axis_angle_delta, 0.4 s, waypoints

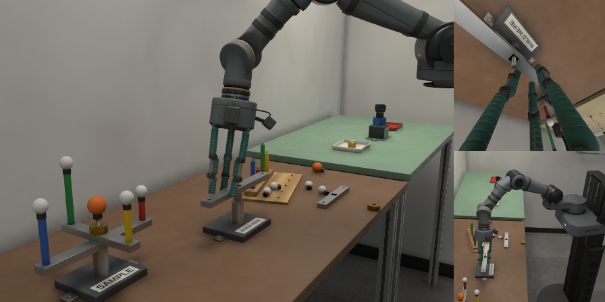R 661 155 913, 7 23 -97, -97 26 0, 39. Base. Camera 327 1143 1253, 30 -92 -24, -95 -31 0

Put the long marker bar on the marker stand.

position: 0.0 -0.1 -0.9; rotation: -0.96 0.16 -0.22 0.2; gripper: 0.1
